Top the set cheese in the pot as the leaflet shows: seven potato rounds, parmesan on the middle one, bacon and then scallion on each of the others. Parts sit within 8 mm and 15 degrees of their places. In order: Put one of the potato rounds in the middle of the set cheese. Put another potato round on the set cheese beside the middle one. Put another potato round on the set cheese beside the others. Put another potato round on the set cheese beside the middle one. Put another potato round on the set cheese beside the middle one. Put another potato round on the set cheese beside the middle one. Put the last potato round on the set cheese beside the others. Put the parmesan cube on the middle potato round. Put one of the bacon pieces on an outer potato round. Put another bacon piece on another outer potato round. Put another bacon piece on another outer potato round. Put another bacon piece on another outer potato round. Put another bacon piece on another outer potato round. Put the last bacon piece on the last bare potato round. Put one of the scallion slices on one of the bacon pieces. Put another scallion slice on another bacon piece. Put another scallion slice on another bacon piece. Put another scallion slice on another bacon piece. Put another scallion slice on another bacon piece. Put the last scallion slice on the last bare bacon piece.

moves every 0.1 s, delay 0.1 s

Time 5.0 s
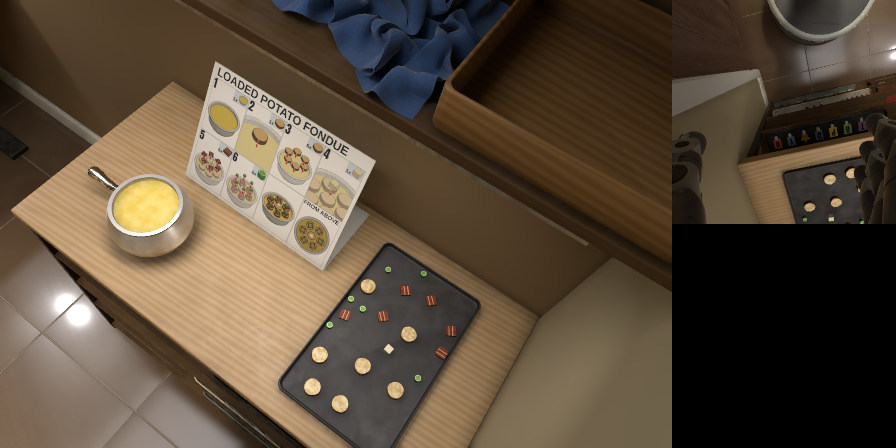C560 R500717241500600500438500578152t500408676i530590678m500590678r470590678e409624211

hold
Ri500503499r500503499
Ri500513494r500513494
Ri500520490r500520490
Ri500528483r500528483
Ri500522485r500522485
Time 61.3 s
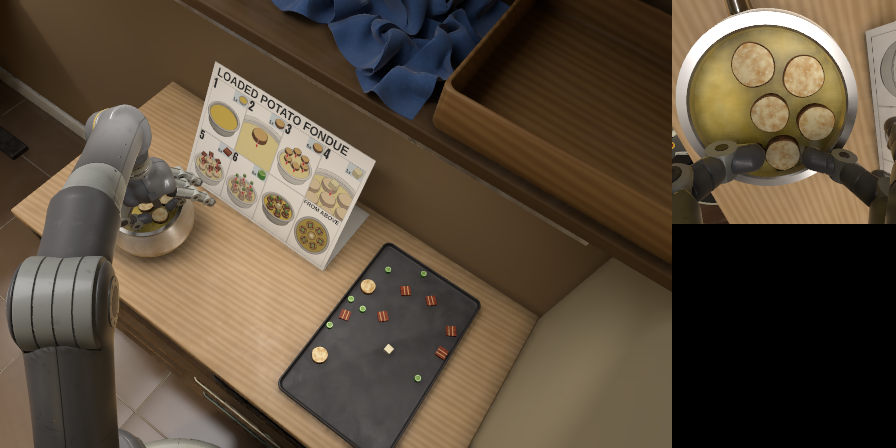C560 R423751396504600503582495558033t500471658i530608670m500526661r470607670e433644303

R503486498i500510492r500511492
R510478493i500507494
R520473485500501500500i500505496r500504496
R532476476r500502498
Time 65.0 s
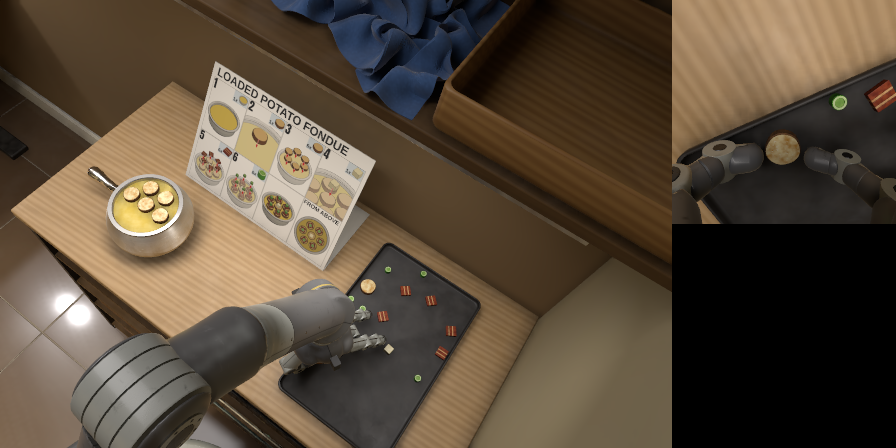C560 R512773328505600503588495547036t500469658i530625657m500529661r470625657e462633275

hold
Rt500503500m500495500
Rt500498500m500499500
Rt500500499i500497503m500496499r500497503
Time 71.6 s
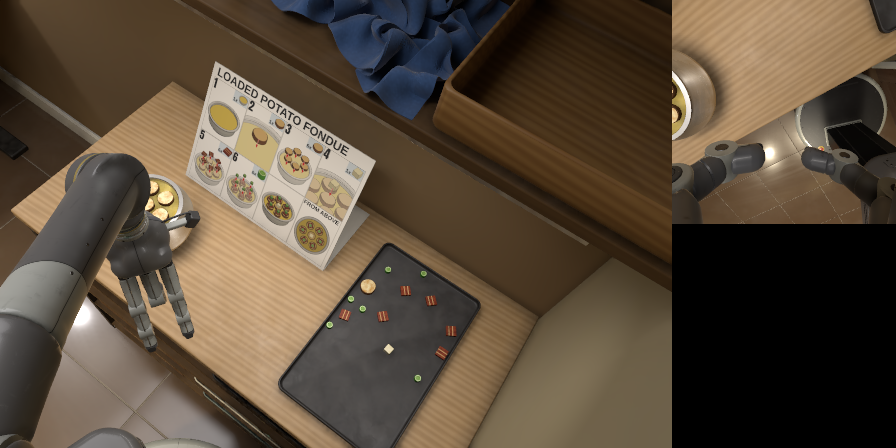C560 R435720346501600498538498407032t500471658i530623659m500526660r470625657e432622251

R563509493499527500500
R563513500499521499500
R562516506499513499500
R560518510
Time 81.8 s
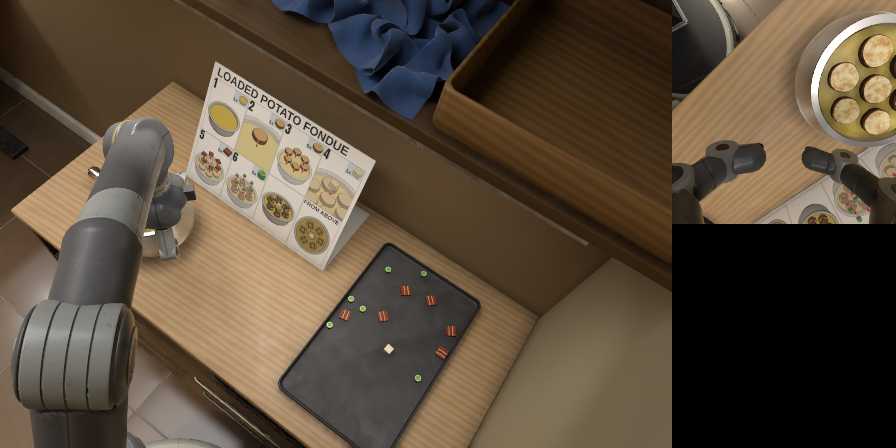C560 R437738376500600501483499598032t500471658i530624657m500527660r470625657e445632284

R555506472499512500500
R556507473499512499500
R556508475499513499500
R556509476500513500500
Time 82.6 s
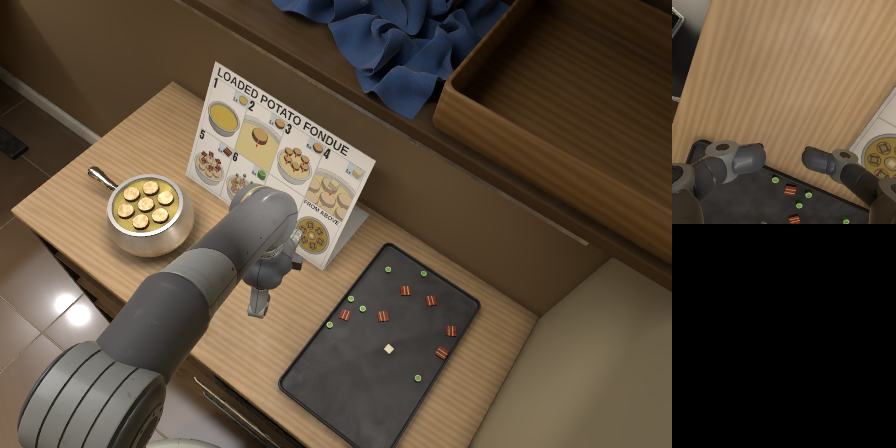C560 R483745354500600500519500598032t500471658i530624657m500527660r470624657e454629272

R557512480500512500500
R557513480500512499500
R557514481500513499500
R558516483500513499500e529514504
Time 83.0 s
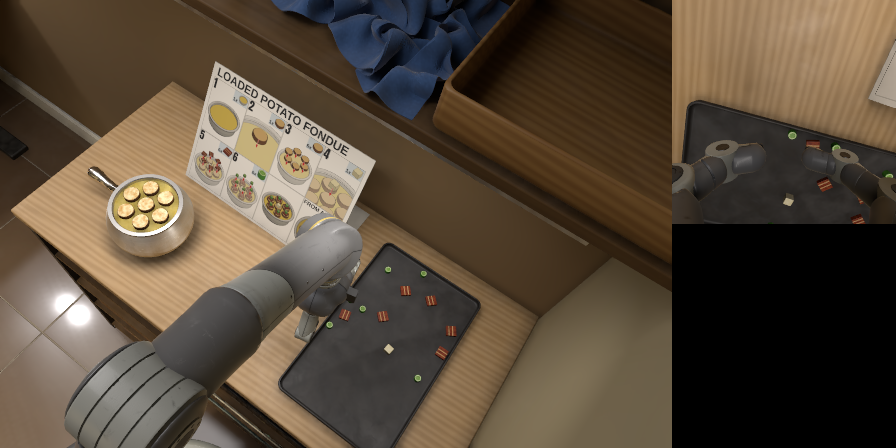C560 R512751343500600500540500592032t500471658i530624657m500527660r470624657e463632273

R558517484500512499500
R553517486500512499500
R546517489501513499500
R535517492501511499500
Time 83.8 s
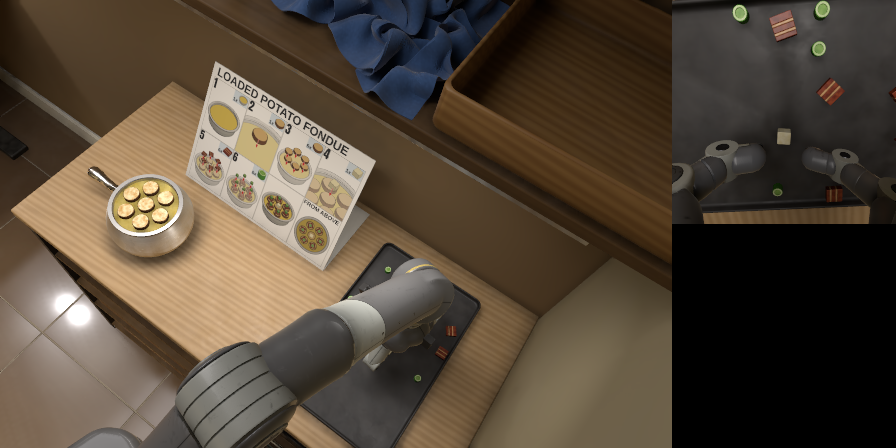C560 R548765333500600500568500574032t500471658i530624657m500527660r470624657e483645278

hold
hold
hold
R500507500t500504500m500495500
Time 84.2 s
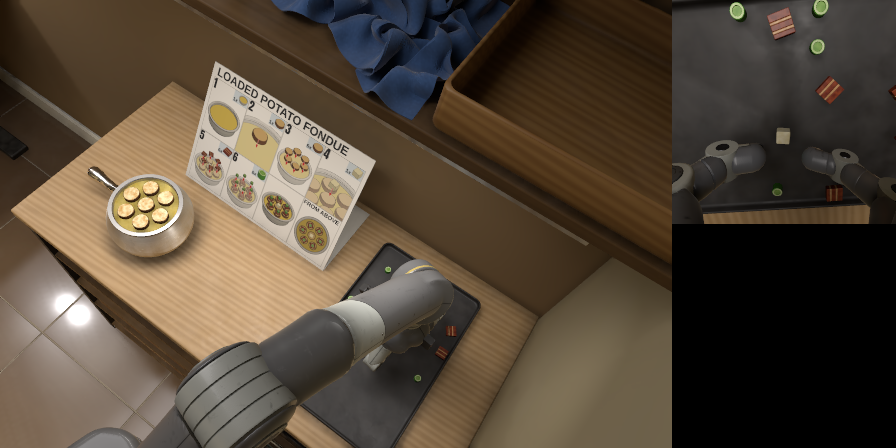C560 R548765333500600500568500574032t500471658i530624657m500527660r470624657e483644278

R500513500500501500500t500505500
R500515500m500495500
R500513500t500504500m500496500
R500509500
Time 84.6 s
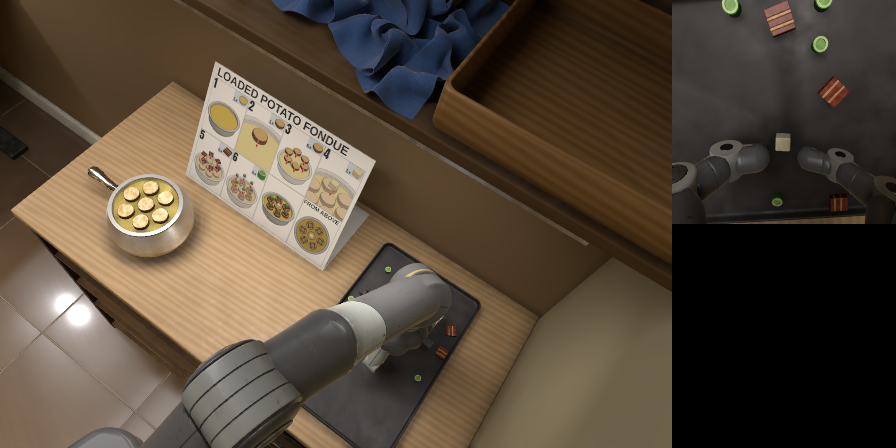C560 R548769333500600500568500573024t500475658i530624657m500522660r470624657e485646279

R500506500t500500499i500498501m500497498r500498501
Rt500501500i500501500m500499500r500500499
Rt500500499i500500501m500498499r500499500
R500500500t500501500i500502499m500501501r500502499
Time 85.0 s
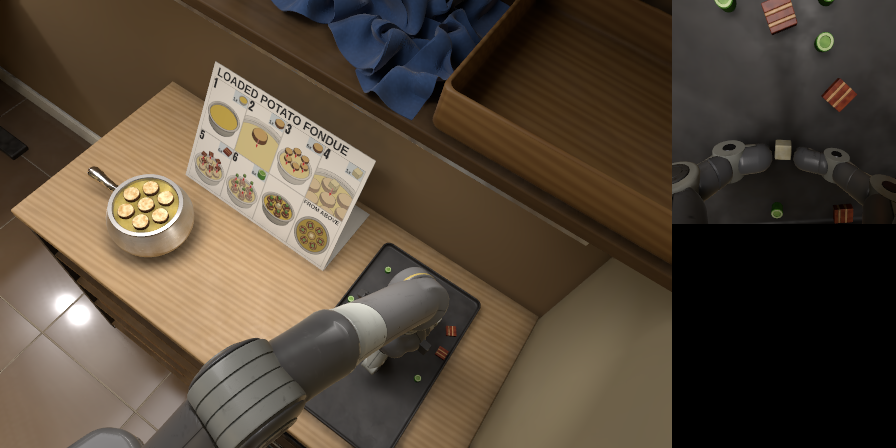C560 R548772333500600500568500573019t500477658i530623658m500519659r470623658e486647280

Rr500501500
Rt500504500m500496500r500501500
Rt500505500m500495500
Rt500505500m500495500
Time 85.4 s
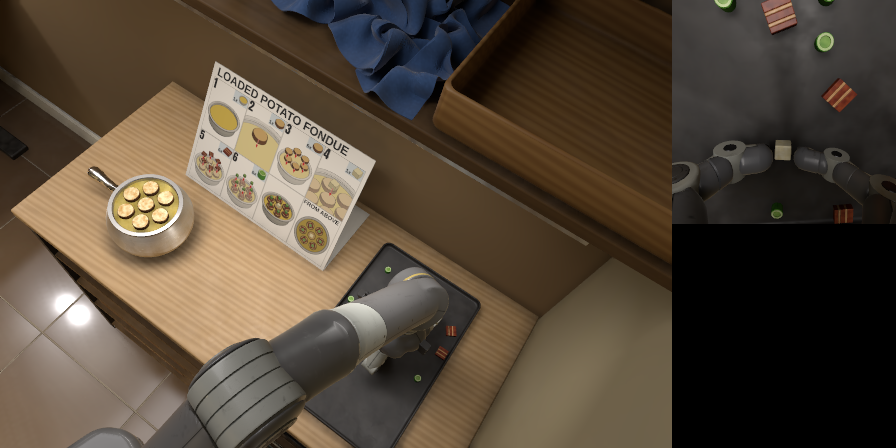C560 R548772333500600500568500573019t500478658i530625657m500519660r470625657e486647280

Rt500504500m500495500
Rt500504500m500495500
Rt500499499i500499500m500498499
R500500500i500497502r500498501
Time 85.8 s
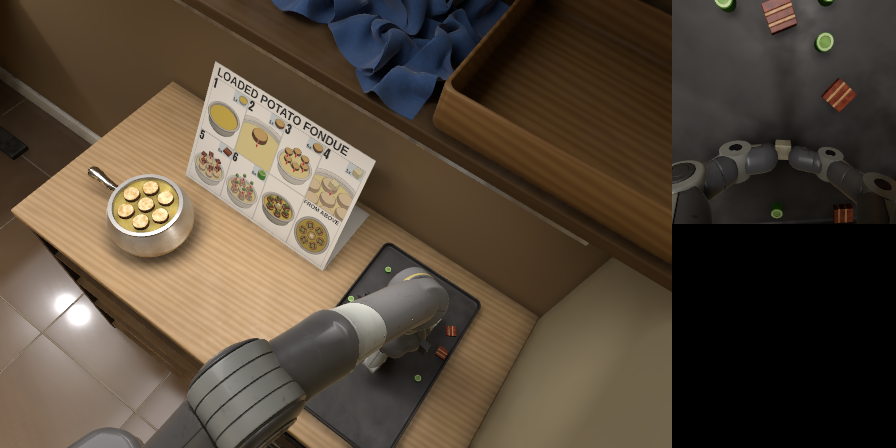C560 R548772333500600500568500573009t500482658i530625657m500514661r470624658e486647280

R500499500t500500499i500496503r500497502
R499495500t500502499i500495504m500498499r500497502
R497488501
R493481502i500496504r500503498
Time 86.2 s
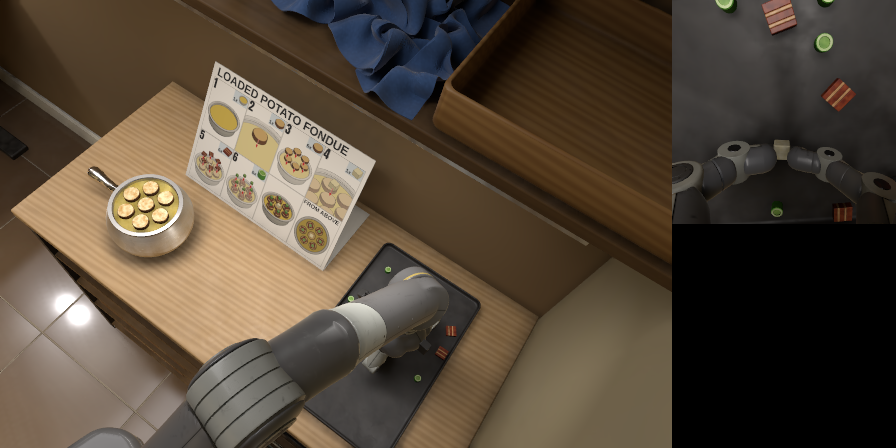C560 R548771333500600500568500573009t500481658i530621660m500513660r470617664e485647279

R483474504500499500500i500497503
R472469508
R460468512500499500500i500499501
R453470515
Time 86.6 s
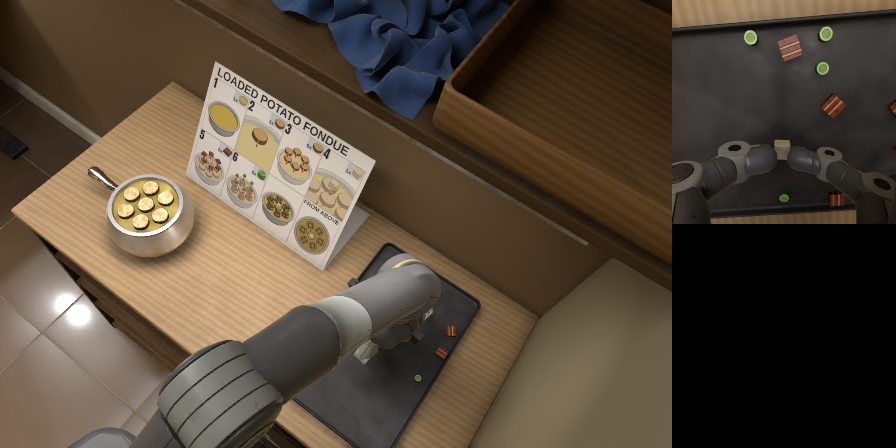C560 R540760335501600500568499574009t500481658i530617664m500513660r470617663e478640277

R449474516499498501500
R447478518i500502498
R446481520
R446483521500498501500
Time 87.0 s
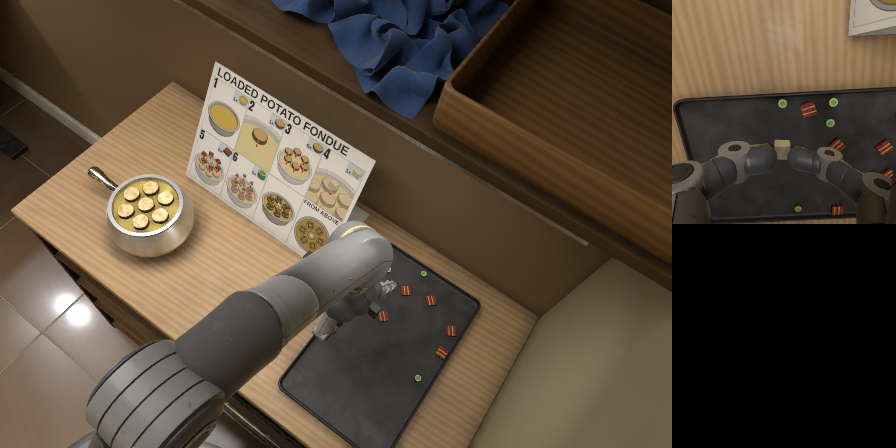C560 R518749342501600500566499575009t500481658i530617663m500513660r470618663e464633274

R446485523
R446487523499498500500
R446488524
R446490525500499501500
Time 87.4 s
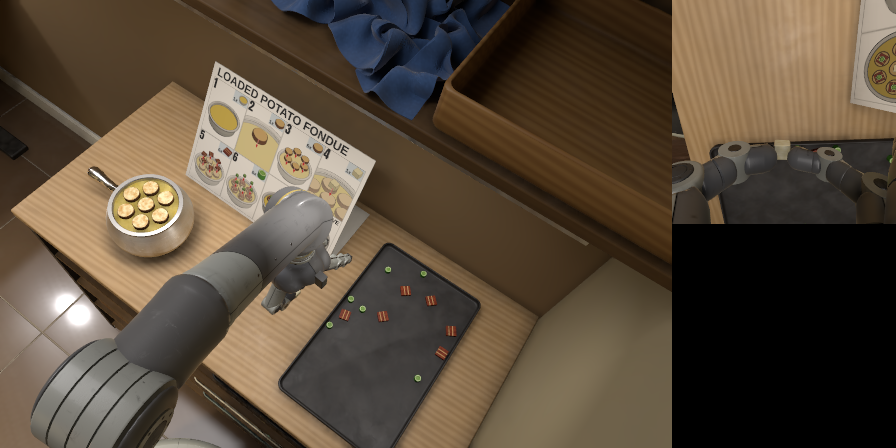C560 R497742351500600500565499576009t500481658i530615665m500513660r470618663e454629273

R447491526500498501500
R447492527
R447494528
R447495528501498501500
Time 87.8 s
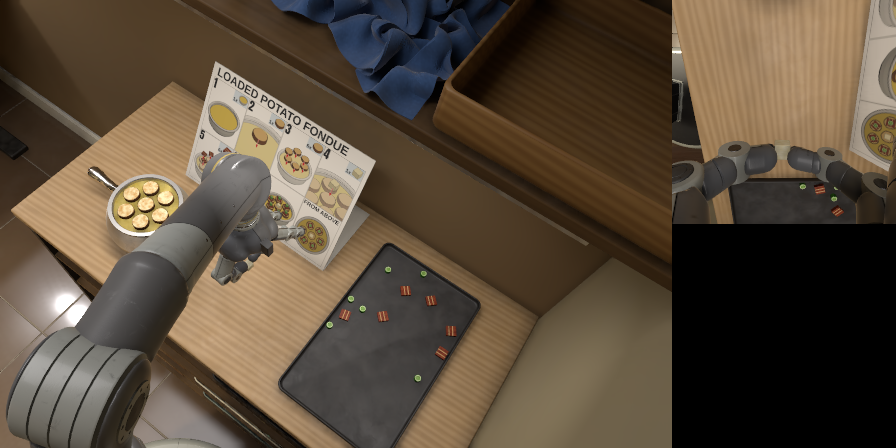C560 R471738364501600499563500578009t500481658i530615665m500513660r470618663e449629277

R448496529
R448497530500498500500
R449499532500498500500
R449501533
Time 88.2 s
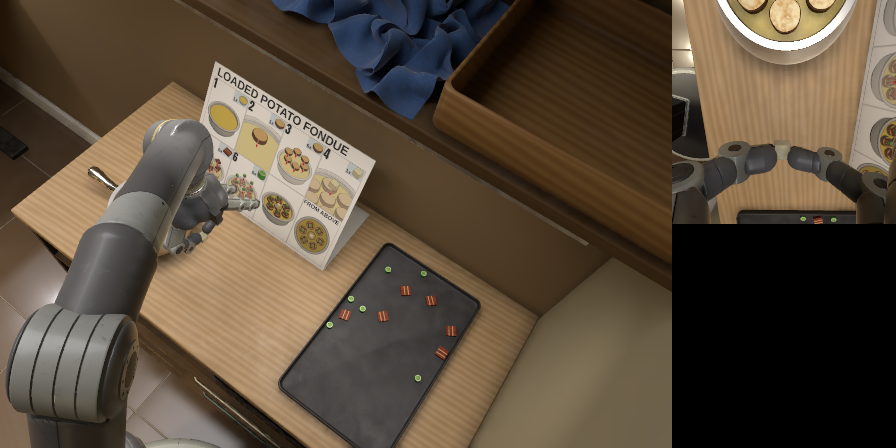C560 R450736376500600500561500579009t500481658i530615665m500513660r470618663e444633285

R450502533501498501500
R452504533
R459508530501498500500
R466510526
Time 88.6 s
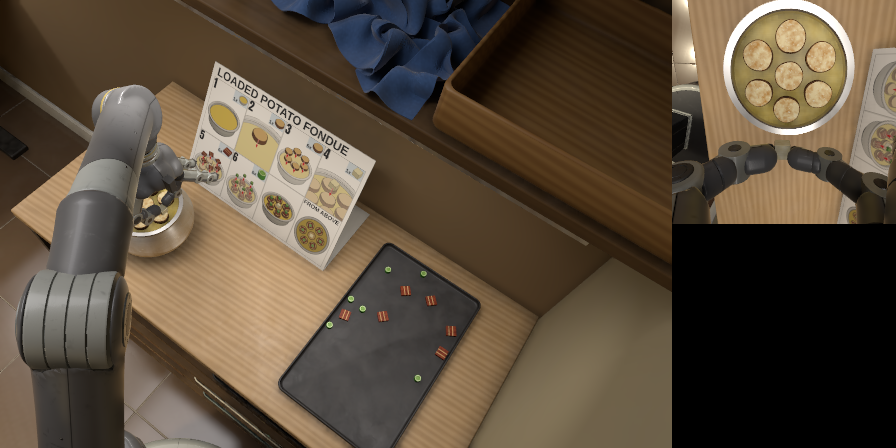C560 R425736393500600500559500581009t500481658i530615665m500513660r470618663e439641299

R478511517
R489510510501499500500
R496506504
hold
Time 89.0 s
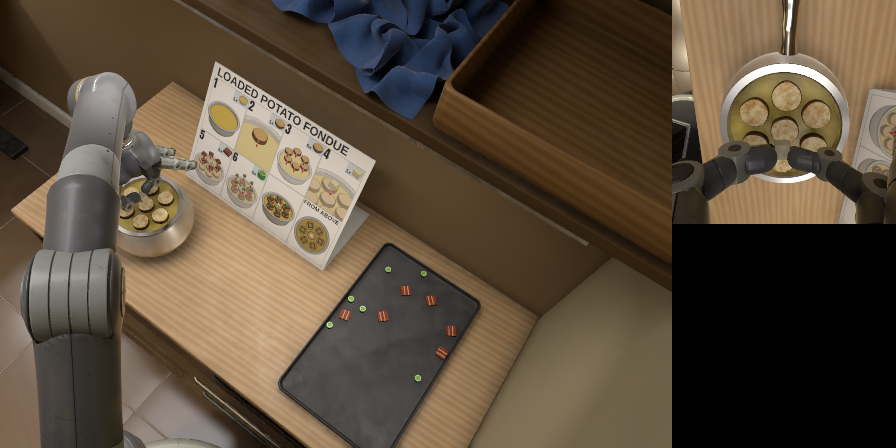C560 R414741401501600500557500582009t500481658i530615665m500513660r470618663e434648308

hold
hold
R501505500
R501510500
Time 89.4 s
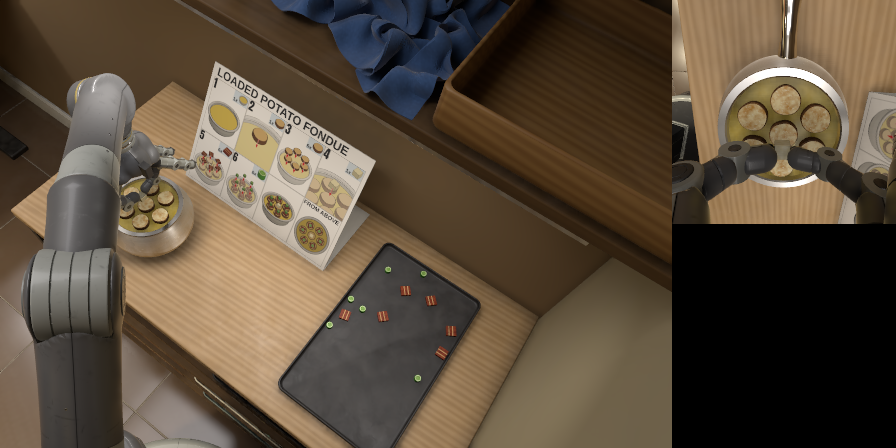C560 R414742402500600500557500582009t500481658i530615665m500513660r470618663e434648308

R501512500
R500511500
R500508500
R500504500
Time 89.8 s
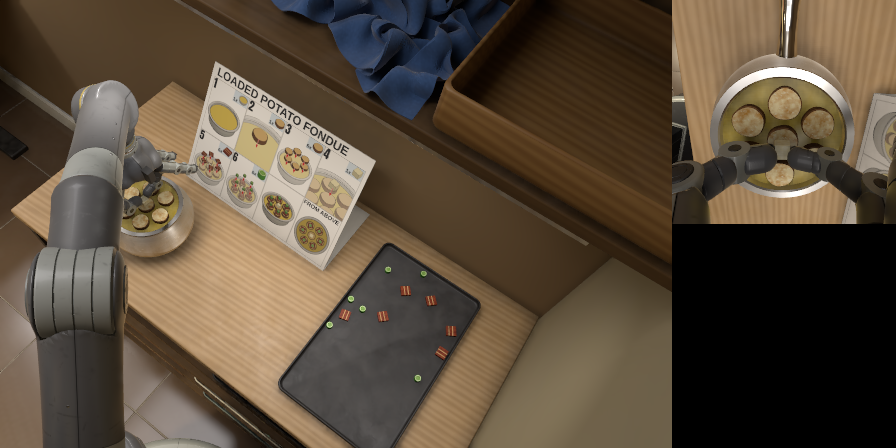C560 R414746402500600500557500582009t500481658i530615665m500513660r470618663e434649309

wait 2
Ri500503497r500501499
Rt500501500i500501499m500499500
Rt500499500i500501500m500501500r500501500
Rt500497500m500502500r500501499
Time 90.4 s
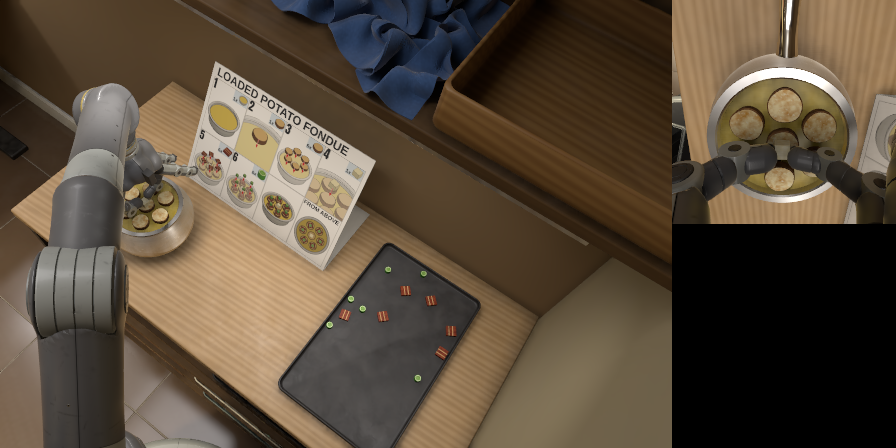C560 R414748402500600500557500582009t500481658i530613666m500513660r470617664e434649309

Rm500503500
Rt500499500i500505496m500503500r500504497
R501499500i500507494r500505496
R502491499t500501500i500508494r500505495
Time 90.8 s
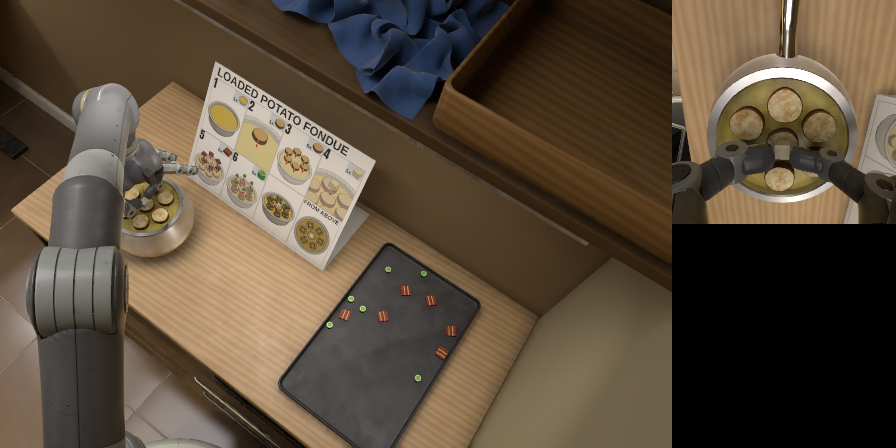C560 R414748402500600500557500582014t500479658i530616665m500516660r470618663e434649309

R506482497500501500500i500506495m500501500r500503497
R519476492500507500500r500503497
R533476487500514500500i500502498r500503497
R545481483500521500500
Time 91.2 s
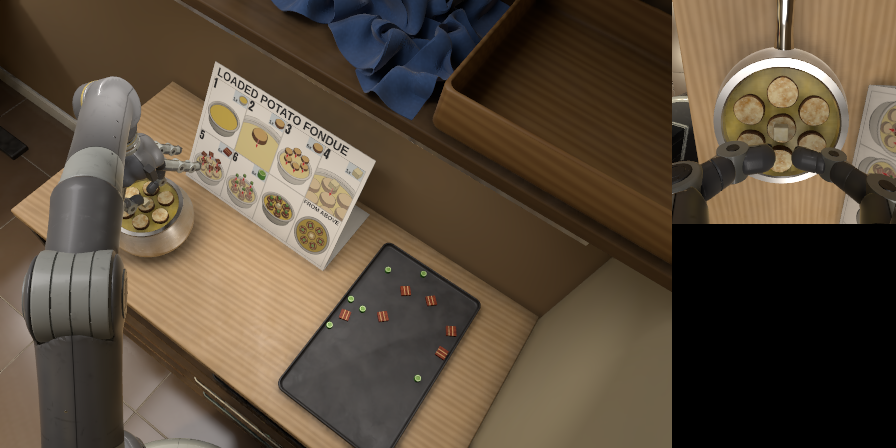C560 R418741400501600501561499579014t500480658i530623658m500517660r470620661e435646306

R553489480500526500500
R557496479500527500500r500503497
R558500478500527499500r500503497
R557504478500527499500r500503497
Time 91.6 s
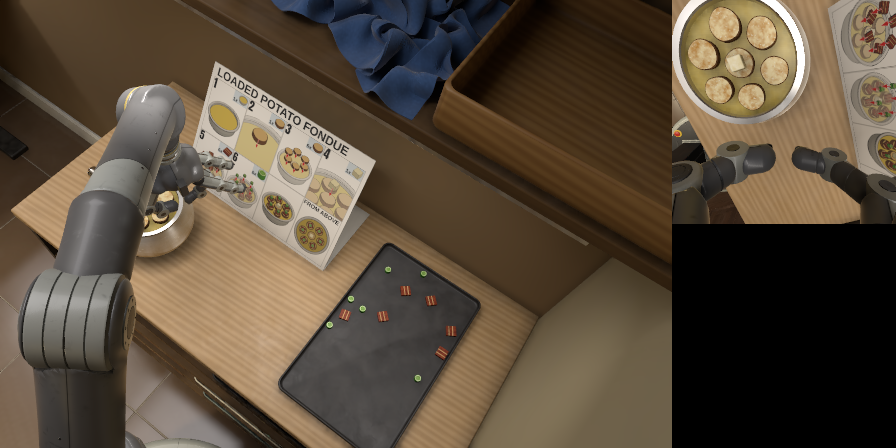C560 R441735392501600501586499552014t500480658i530624657m500517660r470619662e441639296

R556506478500527499500r500503497
R557508479499527499500
R556509479499527499500
R556512479500527499500
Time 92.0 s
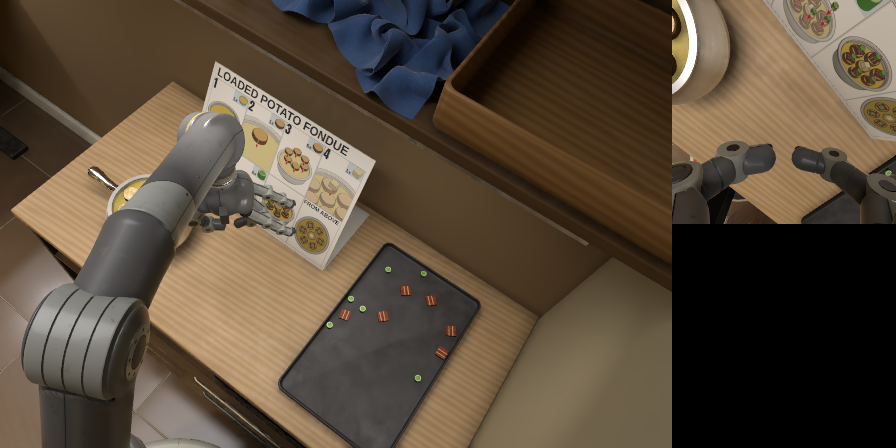C560 R466738382502600501599498512014t500480658i530624657m500517660r470616664e446636290

R556512479500527498500
R556513479500527499500r500506495
R555514479499527499500
R555515479499527499500
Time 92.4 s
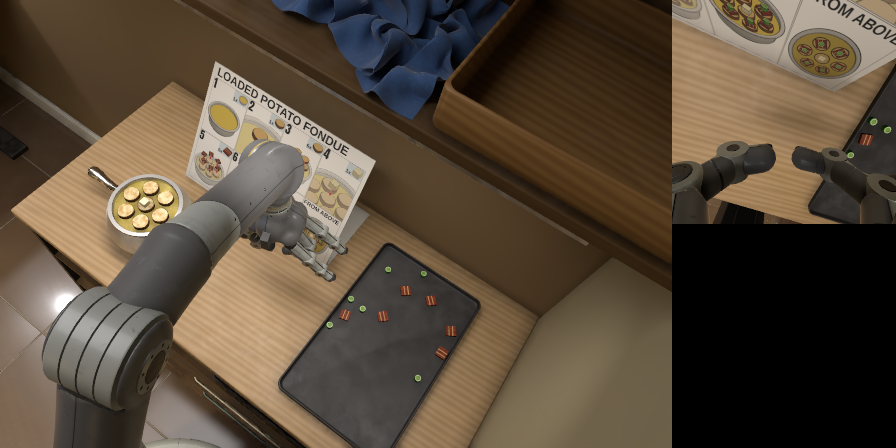C560 R491743372503600499595497470014t500480658i530624657m500517660r470616664e452636289

R555516480500527498500r500505496
R555518480500527498500r500505496
R555518479499527499500r500505496e524513508
R554520480500527499500r500504496e526516508
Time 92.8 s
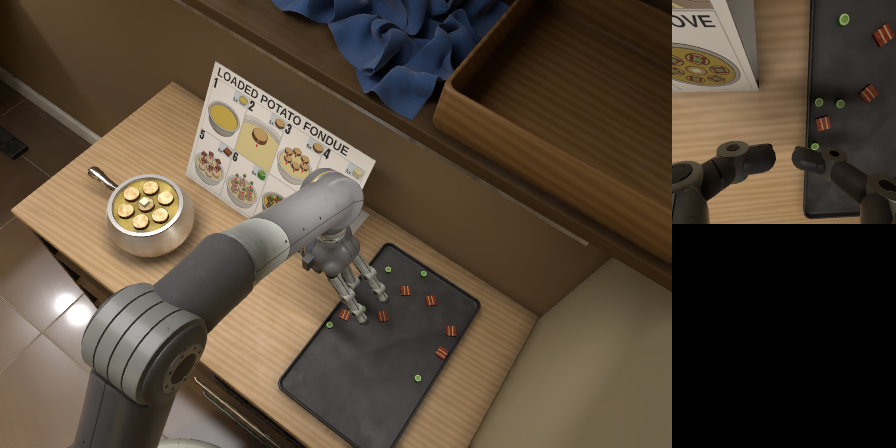C560 R515751362503600497574495433014t500480658i530624657m500517660r470621661e460641292

R552522480500527499500
R545522483499526499500
R538520487499525499500
R525518491500521499500
